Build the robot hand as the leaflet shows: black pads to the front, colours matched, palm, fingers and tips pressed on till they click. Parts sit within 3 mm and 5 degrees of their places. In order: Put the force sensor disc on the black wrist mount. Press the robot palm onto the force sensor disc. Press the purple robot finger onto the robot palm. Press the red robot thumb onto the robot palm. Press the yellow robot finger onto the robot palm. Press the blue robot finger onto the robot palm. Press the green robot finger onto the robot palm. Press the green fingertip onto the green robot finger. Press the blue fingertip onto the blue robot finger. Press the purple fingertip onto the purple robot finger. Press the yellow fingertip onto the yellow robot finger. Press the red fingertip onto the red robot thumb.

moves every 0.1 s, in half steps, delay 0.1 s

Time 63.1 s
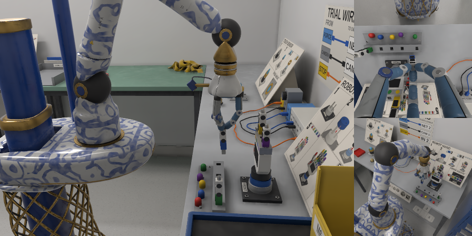C521 R531584454499600501561500579006t500488647i511507647m493504646e462482468

R536430428504502505500t500513493m514492490
R538432427
R545438431501502504500i483489489
R555448437501502504500
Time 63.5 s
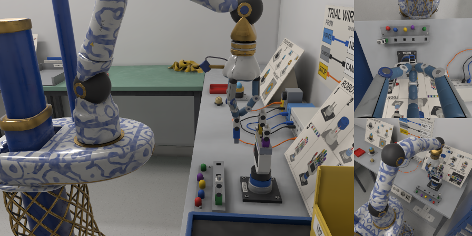C521 R538571441496600503562500578006t500488646i510507647m493504646e467485463

R558470455
R555490472
R540498487
R524502495
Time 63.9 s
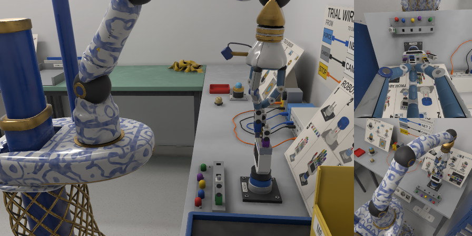C521 R549562430494600504563501578006t500488646i510508647m493504645e478493456

R508502500t500511495i486490491m512493493
Rt500509496i488491493m509495495
hold
hold
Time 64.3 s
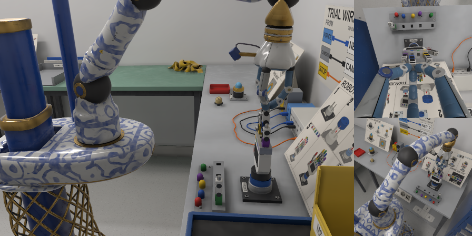C521 R553562429494600504563501578006t500488646i510508647m493504645e481495455

R499502498502500499500
R499506498504498499500
R499508498504496501500
R500508500504496501500
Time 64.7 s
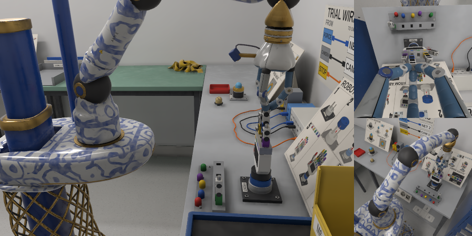C521 R553563429494600505562500578006t500488646i510508647m493504646e481495455

R500510500
R500510500
R500510500
R500508500
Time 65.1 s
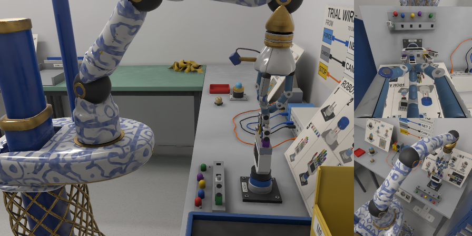C521 R553565429494600507561498579006t500488646i510508647m493504646e481496454

R500504500
Ri488491491m510494493
Rt500511494i486490490m512493492
Rt500512493i484489489m513492491
R500504500t500513493m514492491
R500508500
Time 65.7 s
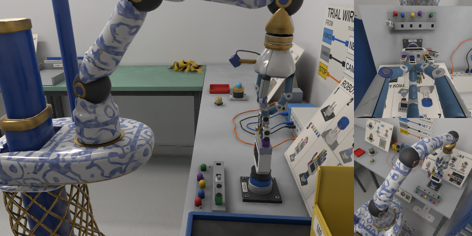C521 R553566429494600507561498579006t500488646i510508647m493504645e481496454

R500514500
R500520500
R500522500
R500524500
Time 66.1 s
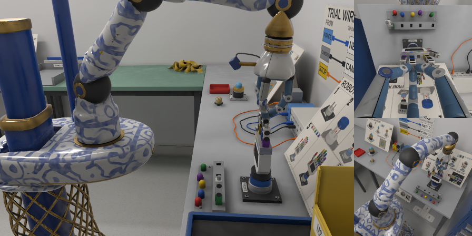C521 R553568429494600507561498579006t500488646i510508647m493504645e482496454

R502528499
hold
R500520500
R500514500
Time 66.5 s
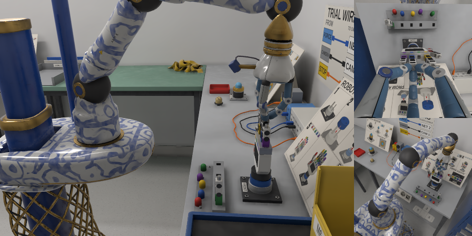C521 R553569429495600507561498579005t500488646i510508647m494504645e482496454

R500508500
R500500500
R500494500
hold
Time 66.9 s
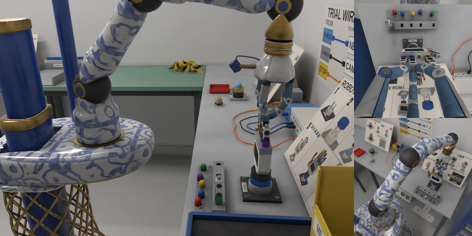C521 R554569429494600507561498579005t500488646i510508647m494504645e482497454

Rt500511494i485489490m512493492
Rt500512494i484488489m513492491
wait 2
R498494501t500508495i489491492m508495494
Rt500501499i498496497m499501499
Rt500495500i505500499m492504501
R500494500t500495501i507501500m491505502
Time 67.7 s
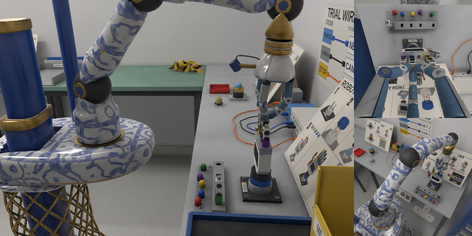C521 R553569429494600507561498579006t500487646i509508647m493504645e482496454

Rt500495501i507501501m492505502
Rt500498500i504501501m496502501
Ri501500500m499501500
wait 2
R492482500
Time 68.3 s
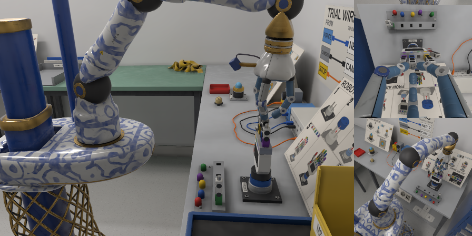C521 R554568429494600507561498579019t500482646i515508646m485509647e482496454

R480464502i500501500
R450468499498498499500
R425486492495498497500
R419522477495500495500
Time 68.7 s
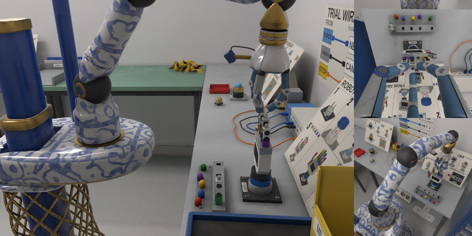C521 R549563429495600506560498580019t500482646i515509646m485509647e477492456

R430556464
R442576456497500497500
R448580454495500497500
R448580454495500497500
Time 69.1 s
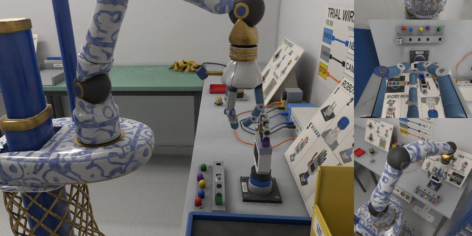C521 R534573422498600503560499580019t500482646i515509646m485509647e466486457

R453580457495498497500
R464574467
R478560479498500499500
R489540491
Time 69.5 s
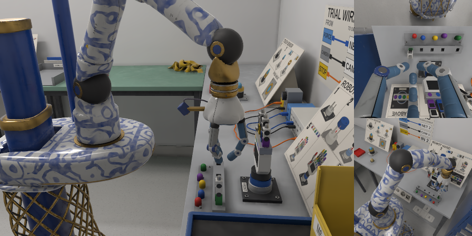C521 R524590413500600501560500580019t500482646i515509646m485509647e465487453

R497520497
R498508501
hold
hold
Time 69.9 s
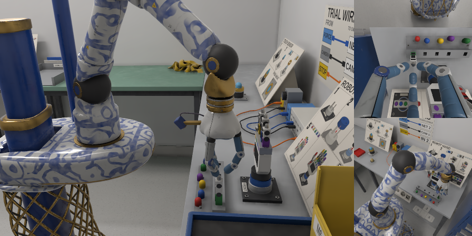C521 R522596412500600500560500580019t500482646i515509646m485509647e466489451

hold
R502516499
R502528499
R500526500
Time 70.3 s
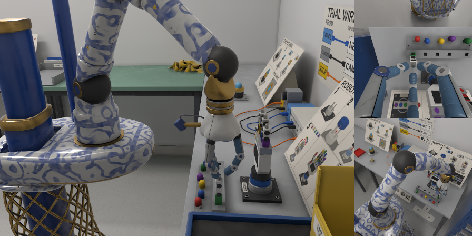C521 R522598412500600500560500580019t500482646i515509646m485509647e467489451

R500516500
hold
hold
R500500500t500502500i498499500m502498500
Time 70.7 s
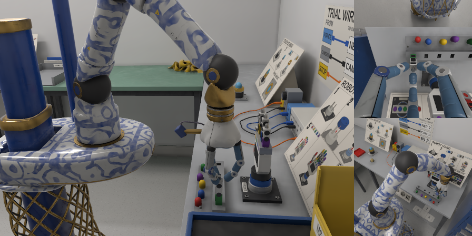C521 R523601412500600500560500580019t500482646i515509646m485509647e468490450

Rt500504500i496497500m504497500
Rt500504500
Rt500504500i496497500m505498500
Rt500505500i501500500m505498500
Rt500505500i501500500m505498500
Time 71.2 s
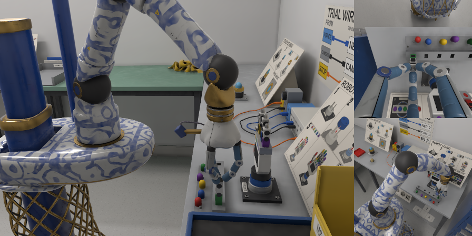C521 R522601412500600500560500580012t500486647i512507647m489506647e468490450

Rt500505500m500499500
Rt500502499i497498499m502498498
Rt500506497i491495496m508494495
Rm509494495
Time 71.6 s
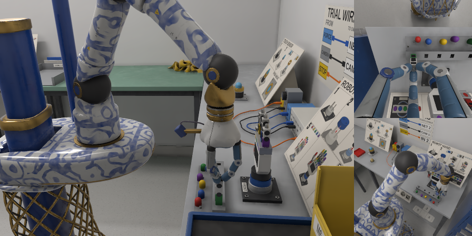C521 R522601412500600500560500580009t500489647i513508647m490506647e468490450

R501498502t500507497i491495496m510494495
R501484502t500508496i489494494m511494494
R500470500i488494494m511494494
R500472500t500509495i486493492m512493493
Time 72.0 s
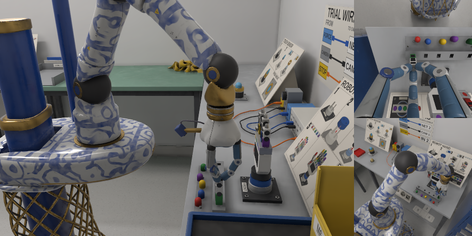C521 R523600412500600500560500580007t500490647i513507647m492505647e468490450

R500480500
hold
Ri487493493m512492493
hold
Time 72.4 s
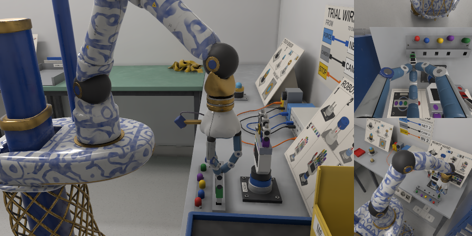C521 R523595412500600500560500580007t500490647i513507647m492505647e466488452

hold
R482488503
R467474507500502500500
R468454519502504499500
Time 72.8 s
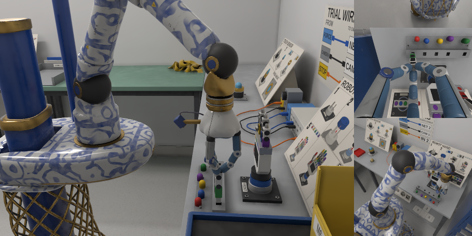C521 R521595412500600500560500580007t500490647i513506647m492505647e465488452

R483438530
R517432539502504501500t500511494i485492491m513492491
R548434545i484492490m515491490
R565438546502502501500t500513493i482491489m516490489
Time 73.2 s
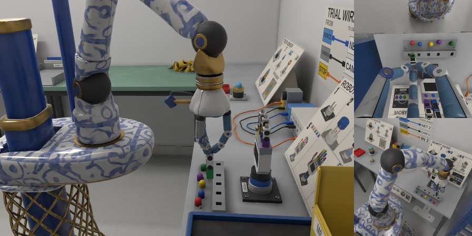C521 R518583418500600501562499578007t500490647i513506647m492505647e458483459

R567438546502502501500
R567436548502504499500
R569440545502504499500
R575448539504502499500
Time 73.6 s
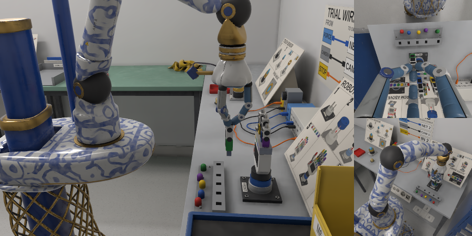C521 R530571427500600502563499577007t500490647i513506647m492505647e462484461

R579460530504502499500
R571478517502502499500
R560494506
R539502499
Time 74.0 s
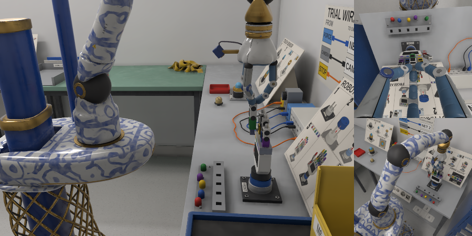C521 R548560435500600503565498576007t500490647i513506647m492505646e472488460

R520502498
Rt500511494i484492491m514491491
R502500499t500509495i487493493m512493493
hold
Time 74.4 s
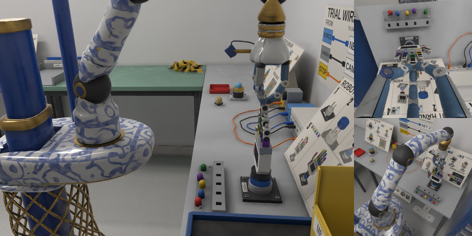C521 R554561435500600503565498576007t500490647i513506647m492505647e477491459

hold
R499506498
R499512498
R499514498
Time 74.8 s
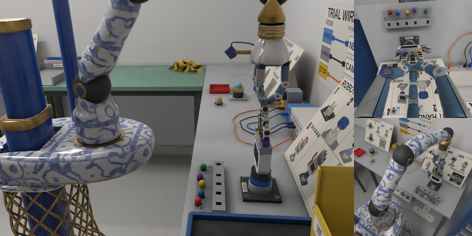C521 R554562435500600503565497576007t500489647i513506647m493505647e477491458

R500512500
R500510500
R500508500
hold
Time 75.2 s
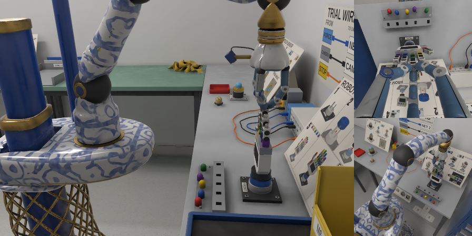C521 R554564435500600504565497576007t500489647i513506647m493505647e477492458

Rt500510495i486493492m512492492
Rt500511494i484492491m514491491
Rt500513494i483491490m515490490
Rt500513493i482491489m516490489
R500508500
R500516500
R500520500
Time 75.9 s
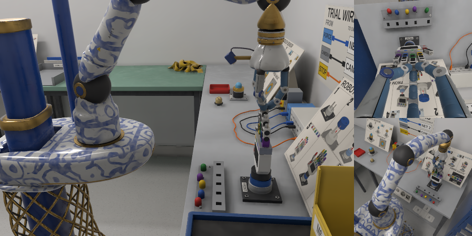C521 R554565435500600504565497576007t500489647i513506647m493505647e477492458

R501520498
R501524498
R502528499
R500522500
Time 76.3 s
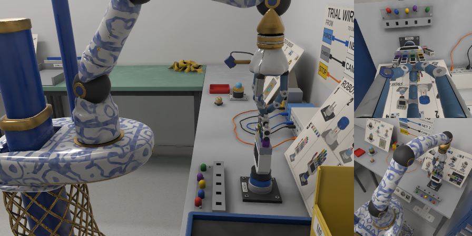C521 R553567434500600503565497576007t500489647i513506647m492505646e477492458

hold
R502514499
R502508499
R500500500
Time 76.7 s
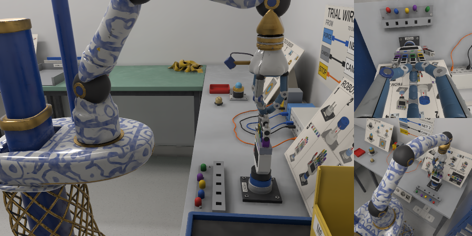C521 R554567435500600503565497576007t500490646i513507647m492505646e477492458

R500496500
R500494500
Rt500509495i487493493m511492493
Rt500510495i485492492m513492492
Rt500512494i483491491m515491491
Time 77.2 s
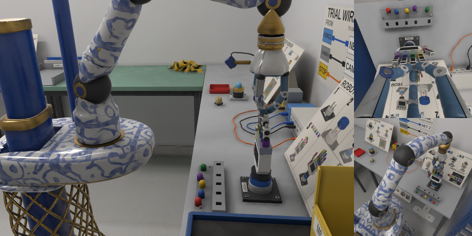C521 R554567435500600504565497576007t500489646i513506647m492505646e477492458

Ri483491490m515490490
R499494498t500508495i487494492m510493493
Rt500500498i496499496m500499497
Rt500494500i502502499m493503500
R500494500t500493500m492504500
Ri504503501m492504501
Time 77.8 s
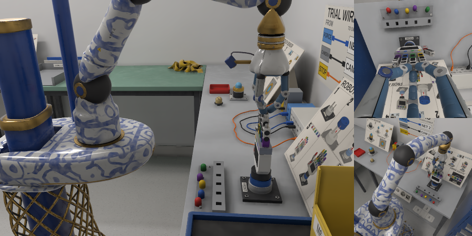C521 R554567434500600504565497576008t500489646i513507646m491505646e477492458

Ri502502501m496502501
Rm499501500
hold
Rm501500500
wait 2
R492480502502504499500
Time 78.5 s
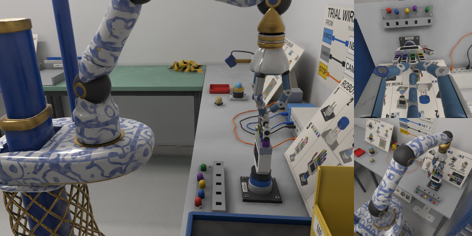C521 R554566434500600503565497576020t500482646i515509647m485509646e477492458

R480464503500506500500t500497500i503501500m497502500
R451468510498516501500
R429490520499526502500
R428526531501530502500
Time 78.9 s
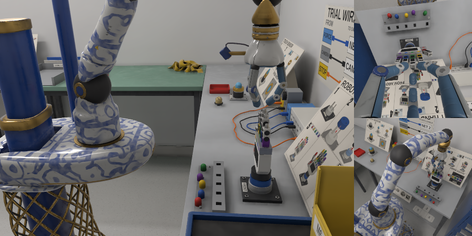C521 R549561435500600503570498572024t500480646i517510647m483510647e472488460

R438560538501532502500
R451580541499530502500
R455586541499528502500
R457588541498528501500
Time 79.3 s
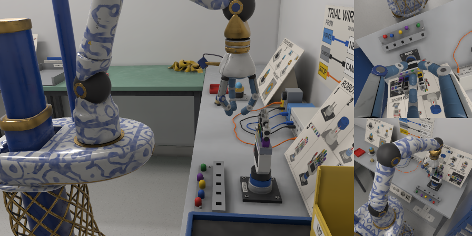C521 R535572443500600502584499554026t500479646i518510647m482511647e462483466

R457586539498528501500
R455586541500528500500
R457588541500528500500
R459588538498526501500
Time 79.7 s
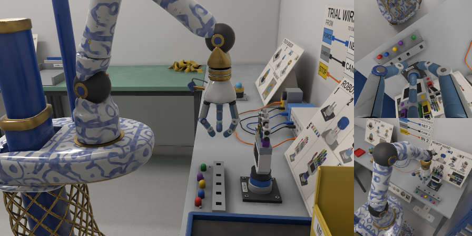C521 R526591451500600501593500536026t500479646i518510647m482511647e461482469

R462588535498524501500
R472574526500518500500
R480562518500512500500
R490540509500506500500
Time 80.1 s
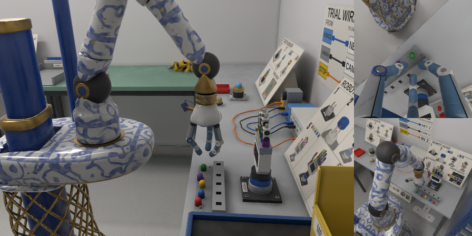C521 R518609459500600500598500519026t500479646i518510647m482511647e467484469

R497520503
R500506500
hold
hold
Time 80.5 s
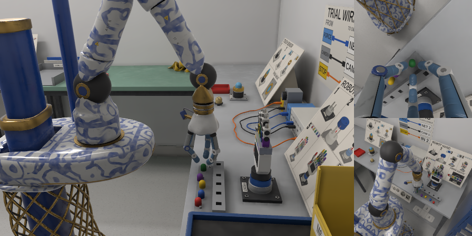C521 R516615460500600500599500516026t500479646i518510647m482511647e470486469

R499518498
R497534497
R499532496
R499520498
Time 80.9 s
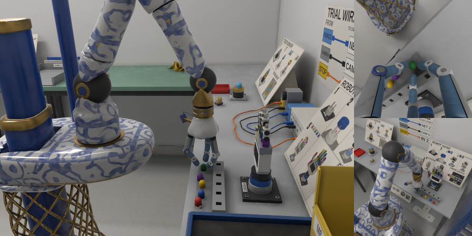C521 R516619459500600500599500516026t500479646i518510647m482511647e473487468

R500508500
hold
hold
Rt500502500i497499500m502499500
Rt500504500i495498500m504498500
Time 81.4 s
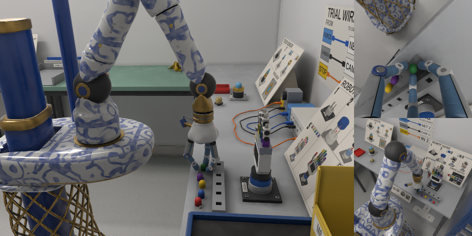C521 R516621459500600500599500516026t500479646i518510647m482510646e475488467

Rt500504500
Rt500504500i495497500m504498500
Rt500504500i495497499m504498500
Rt500504500i495497499m504498500
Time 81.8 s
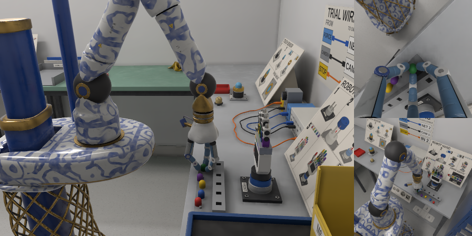C521 R516621459500600500599500516017t500483646i514508647m485508646e475488467

Rt500501500i498498499m501499499
Rt500506497i491494495m509495495
Rt500512493i483490489m516491490
Rt500516491i479488486m520489487
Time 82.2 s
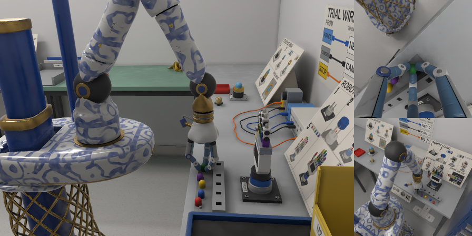C521 R516621459500600500599500516013t500485647i512507647m487507646e475488467

hold
hold
R505480496t500512494i484490490m516491491
R510456491502498499500t500509496i487492492m513492493
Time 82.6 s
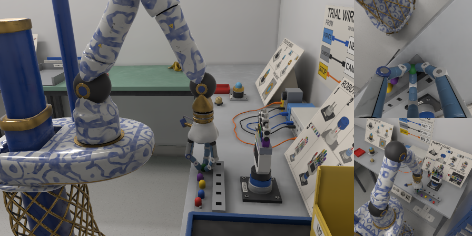C521 R516621459500600500599500516012t500486646i511507646m488507646e475488467

R522434481502492499500
R533422470500490500500t500511494i484491490m515491491
R540414466500488500500t500513493i483490489m517490489
R540412466500488500500t500515492i481489488m519489488
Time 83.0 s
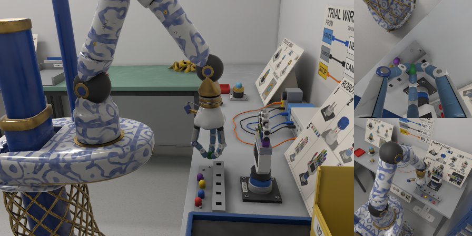C521 R522606455500600500598500522012t500485646i511507646m488507646e468485468

R540410464498488501500
R540412466498488501500
R542410465500488500500
R540410464501488502500
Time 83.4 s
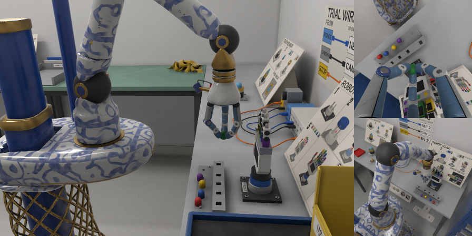C521 R531587447501600500595499531012t500486646i511507646m488507646e463483468

R540412464501488502500
R542414465500488500500
R551420465500490500500
R560434469500492500500
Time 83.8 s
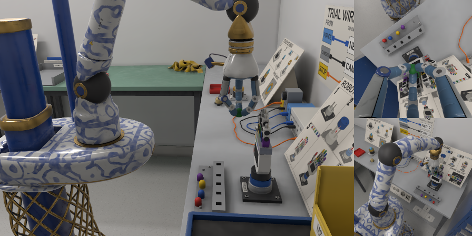C521 R540568440500600500592500539012t500486646i511507646m488507646e464484466

R562458477500494500500
R556482484498496501500
R541498491
R524502495
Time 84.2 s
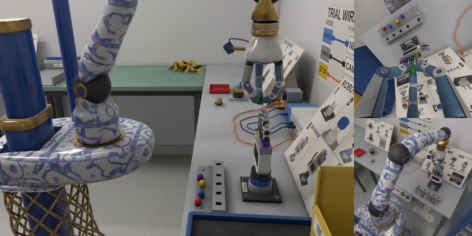C521 R551561436499600500590501543012t500486646i511507646m488507646e474489462

R508502498t500512494i484490490m516491490
R502500499t500510495i487491492m513493492
hold
hold
